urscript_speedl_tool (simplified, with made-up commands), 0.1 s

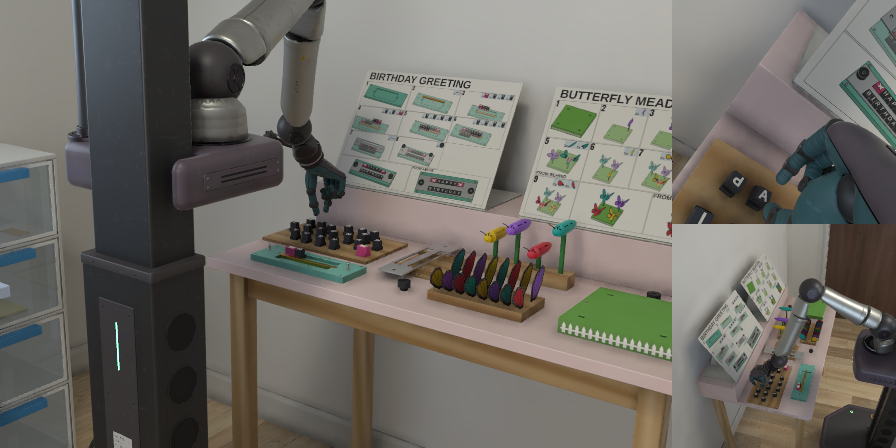R -26 526 2016, 0 100 1, 62 -1 78, 9, tips 15 30 124, 15 64 125, 6 43 74, -10 40 66, -21 39 59. Base. Camera 589, 0 27 96, 100 -2 0

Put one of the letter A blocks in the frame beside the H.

speedl(in_tool([-0.001, 0.018, 0.039, 0.01, -0.01, 0.09]), a=5)
rq_move(231)
set_thumb([0.000, 0.000, 0.000])
set_index([0.000, 0.000, 0.000])
set_middle([0.000, 0.000, 0.000])
set_ring([0.000, 0.000, 0.000])
set_little([0.000, 0.000, 0.000])
set_base([0.000, 0.000, 0.00])
